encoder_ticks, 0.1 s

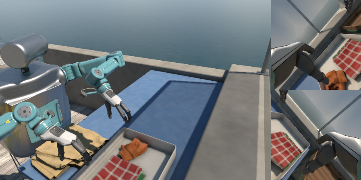R joints 100 45 -73 115 53 -77 56, 580 -144 238, 25 2 -97, 94 24 24, 96, tips 15 -13 123, 21 104 125, 4 106 126. L joints 118 41 -94 118 55 -77 76, 562 126 237, 24 2 -97, -97 11 -23, 96, tips 15 12 123, 21 -106 124, 4 -107 126. Torso joints 228. Base. Camera 1040 -424 752, -51 73 -46, 83 56 -3
3186,2555,1214,3359,2646,1171,2681,96,15,-13,123,21,104,125,4,106,126,3395,2509,974,3393,2677,1171,2915,96,15,12,123,21,-106,124,4,-107,126,228,0,0,2048

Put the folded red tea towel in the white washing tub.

3187,2555,1215,3362,2646,1169,2683,96,15,-13,123,21,106,125,4,107,126,3396,2510,975,3396,2677,1170,2916,96,15,13,124,21,-106,125,4,-107,126,228,-2,1,2048
